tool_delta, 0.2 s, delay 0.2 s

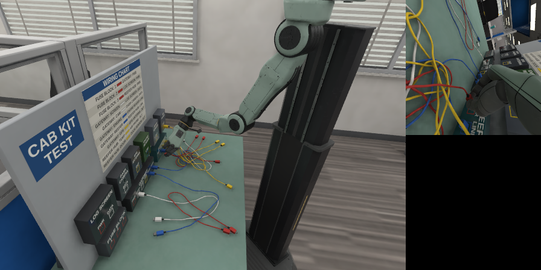R -171 748 997, -57 82 7, -14 -1 -99, 0, tips 21 43 148, 21 71 151, 8 54 75, -13 52 67. Base. Camera 816, 2 53 85, 100 -4 0

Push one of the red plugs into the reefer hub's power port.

R502500515501500500501t506536484i507462481m500500500r500500499 B500500500
